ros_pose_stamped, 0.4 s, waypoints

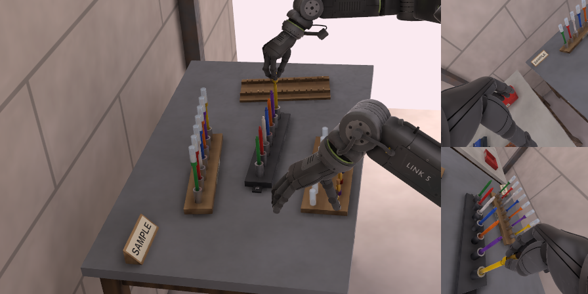R 548 -302 958, 16 1 -99, 65 75 11, 3, tips 13 32 104, 20 46 105, 5 49 106, -9 35 47, -18 35 43. L 364 437 1117, 0 0 -100, -100 0 0, 81, tips 13 10 103, 18 -89 104, 3 -90 105, -11 -90 102, -24 -88 86. Base. Camera 217 1435 1929, 23 -80 -56, -97 -22 -9
right_pose: {position: {x: 0.5483, y: -0.3018, z: 0.9575}, orientation: {x: 0.350, y: 0.934, z: 0.034, w: 0.071}}
right_gripper: {position: 0.0032}
right_thumb: {thumb_x: 0.0125, thumb_y: 0.0316, thumb_z: 0.1044}
right_index: {index_x: 0.0198, index_y: 0.0459, index_z: 0.1052}
right_middle: {middle_x: 0.0055, middle_y: 0.0489, middle_z: 0.1057}
right_ring: {ring_x: -0.0089, ring_y: 0.0354, ring_z: 0.0470}
right_little: {little_x: -0.0184, little_y: 0.0349, little_z: 0.0432}
left_pose: {position: {x: 0.3635, y: 0.4366, z: 1.1171}, orientation: {x: 0.707, y: -0.707, z: 0.000, w: 0.001}}
left_gripper: {position: 0.0806}
left_thumb: {thumb_x: 0.0126, thumb_y: 0.0104, thumb_z: 0.1033}
left_index: {index_x: 0.0177, index_y: -0.0891, index_z: 0.1042}
left_middle: {middle_x: 0.0034, middle_y: -0.0896, middle_z: 0.1052}
left_ring: {ring_x: -0.0105, ring_y: -0.0901, ring_z: 0.1021}
left_little: {little_x: -0.0236, little_y: -0.0879, little_z: 0.0857}
base: {forward: 0.0000, left: 0.0000, turn_left: 0.000}

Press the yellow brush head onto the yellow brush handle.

right_pose: {position: {x: 0.5491, y: -0.3014, z: 0.9477}, orientation: {x: 0.351, y: 0.933, z: 0.033, w: 0.065}}
right_gripper: {position: 0.0000}
right_thumb: {thumb_x: 0.0135, thumb_y: 0.0408, thumb_z: 0.1014}
right_index: {index_x: 0.0189, index_y: 0.0426, index_z: 0.1043}
right_middle: {middle_x: 0.0047, middle_y: 0.0432, middle_z: 0.1028}
right_ring: {ring_x: -0.0081, ring_y: 0.0347, ring_z: 0.0474}
right_little: {little_x: -0.0178, little_y: 0.0341, little_z: 0.0439}
left_pose: {position: {x: 0.3632, y: 0.4365, z: 1.1172}, orientation: {x: 0.707, y: -0.707, z: 0.000, w: 0.001}}
base: {forward: -0.0001, left: -0.0003, turn_left: 0.000}
